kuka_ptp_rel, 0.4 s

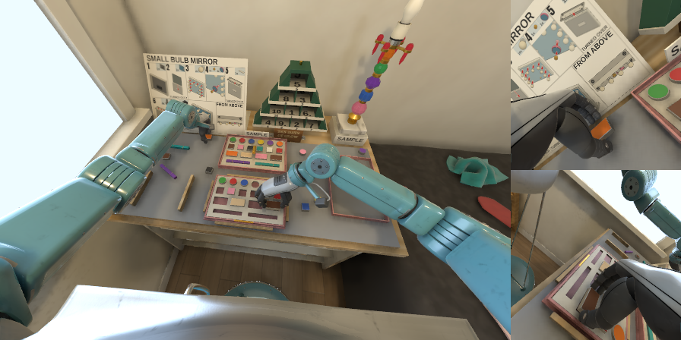R joints 51 29 -63 102 71 -67 -30, 400 -32 807, -8 -2 -100, 3 100 -2, 41, tips 15 17 124, 21 73 125, 4 73 125. L joints 60 16 -36 46 25 -52 19, 703 253 796, 2 0 -100, -100 -4 -2, 44, tips 15 -17 125, 21 -76 126, 4 -76 125. Torso joints 285. Base. Head 4 54. Camera 150 5 1330, 59 4 -81, 7 -100 0

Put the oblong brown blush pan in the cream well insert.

R: PTP_REL {A1 -2.04, A2 1.88, A3 0.18, A4 2.73, A5 -2.70, A6 3.51, A7 -0.99}
R: GRIP(26.6)
L: PTP_REL {A1 0.11, A2 -0.10, A3 0.00, A4 -0.37, A5 0.06, A6 0.19, A7 -0.13}
L: GRIP(44.1)
